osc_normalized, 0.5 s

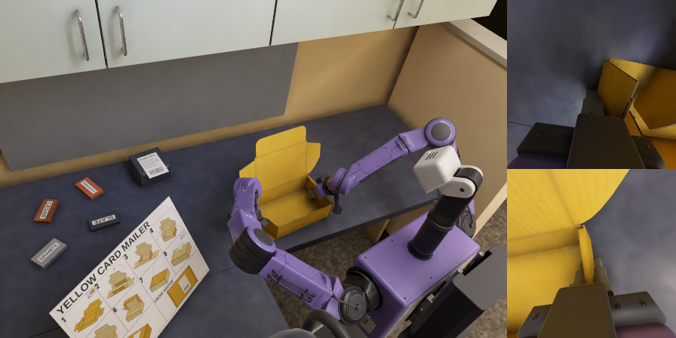R 500 -79 25, 52 -4 -85, -8 -100 0, 13. L 507 247 13, 0 1 -100, -8 -100 -1, 0. Base. Camera -154 815 1188, 53 -47 -71, -57 -81 11

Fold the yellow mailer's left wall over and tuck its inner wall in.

[0.000, 0.000, 0.000, 0.000, 0.000, 0.000, 0.92, -0.002, -0.009, 0.133, -0.301, 0.002, -0.001, 0.99, 0.000, 0.000, 0.000]
